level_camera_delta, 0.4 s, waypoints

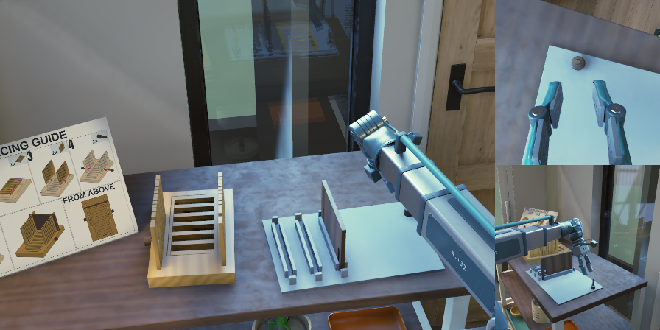R 319 1113 1439, 38 91 18, 43 0 -90, 34. Base. Camera 1208, -3 58 82, 100 4 0

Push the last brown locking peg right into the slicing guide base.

R526566512509499482500 B500500500
